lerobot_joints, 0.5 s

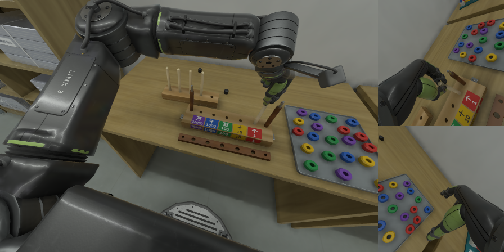R joints 103 64 -68 59 93 -87 -24, 538 -501 1014, 1 0 -100, 94 35 1, 96, tips 15 -12 123, 23 106 124, 6 106 125, -10 40 66, -21 39 60. L joints 110 9 -92 96 74 -65 59, 472 -124 950, 9 -4 -100, -82 57 -10, 2, tips 15 -38 124, 23 -54 125, 5 -56 125, -10 -43 56, -22 -42 51. Torso joints 262. Base. Camera 95 19 1225, 60 18 -78, 29 -96 0
{"right_j1.pos": 102.8, "right_j2.pos": 63.6, "right_j3.pos": -68.2, "right_j4.pos": 58.5, "right_j5.pos": 92.9, "right_j6.pos": -86.8, "right_j7.pos": -24.1, "right_grip.pos": 100, "right_thumb_x.pos": 15.2, "right_thumb_y.pos": -12.3, "right_thumb_z.pos": 123.0, "right_index_x.pos": 23.2, "right_index_y.pos": 105.5, "right_index_z.pos": 124.3, "right_middle_x.pos": 6.2, "right_middle_y.pos": 106.3, "right_middle_z.pos": 125.3, "right_ring_x.pos": -9.6, "right_ring_y.pos": 39.9, "right_ring_z.pos": 66.5, "right_little_x.pos": -21.4, "right_little_y.pos": 39.4, "right_little_z.pos": 59.9, "left_j1.pos": 110.4, "left_j2.pos": 9.2, "left_j3.pos": -91.8, "left_j4.pos": 95.5, "left_j5.pos": 74.0, "left_j6.pos": -65.0, "left_j7.pos": 59.3, "left_grip.pos": 2, "left_thumb_x.pos": 14.8, "left_thumb_y.pos": -38.1, "left_thumb_z.pos": 123.8, "left_index_x.pos": 23.3, "left_index_y.pos": -54.3, "left_index_z.pos": 124.9, "left_middle_x.pos": 5.3, "left_middle_y.pos": -55.9, "left_middle_z.pos": 124.9, "left_ring_x.pos": -10.1, "left_ring_y.pos": -43.1, "left_ring_z.pos": 55.8, "left_little_x.pos": -22.0, "left_little_y.pos": -42.0, "left_little_z.pos": 50.5, "t1.pos": 262.0, "forward.pos": 0.0, "left.pos": 0.0, "turn_left.pos": 0.0}

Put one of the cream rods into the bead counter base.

{"right_j1.pos": 102.8, "right_j2.pos": 63.6, "right_j3.pos": -68.2, "right_j4.pos": 58.5, "right_j5.pos": 92.9, "right_j6.pos": -86.8, "right_j7.pos": -24.1, "right_grip.pos": 100, "right_thumb_x.pos": 14.9, "right_thumb_y.pos": -12.0, "right_thumb_z.pos": 123.1, "right_index_x.pos": 22.6, "right_index_y.pos": 105.7, "right_index_z.pos": 124.2, "right_middle_x.pos": 5.5, "right_middle_y.pos": 106.3, "right_middle_z.pos": 125.3, "right_ring_x.pos": -9.6, "right_ring_y.pos": 39.9, "right_ring_z.pos": 67.0, "right_little_x.pos": -21.3, "right_little_y.pos": 39.5, "right_little_z.pos": 59.9, "left_j1.pos": 109.0, "left_j2.pos": 9.2, "left_j3.pos": -92.7, "left_j4.pos": 96.6, "left_j5.pos": 72.0, "left_j6.pos": -64.3, "left_j7.pos": 60.8, "left_grip.pos": 0, "left_thumb_x.pos": 14.5, "left_thumb_y.pos": -48.6, "left_thumb_z.pos": 120.3, "left_index_x.pos": 22.1, "left_index_y.pos": -48.2, "left_index_z.pos": 123.1, "left_middle_x.pos": 5.7, "left_middle_y.pos": -49.8, "left_middle_z.pos": 121.8, "left_ring_x.pos": -10.5, "left_ring_y.pos": -42.7, "left_ring_z.pos": 55.8, "left_little_x.pos": -21.4, "left_little_y.pos": -41.2, "left_little_z.pos": 51.0, "t1.pos": 261.9, "forward.pos": 0.0, "left.pos": 0.0, "turn_left.pos": 0.0}
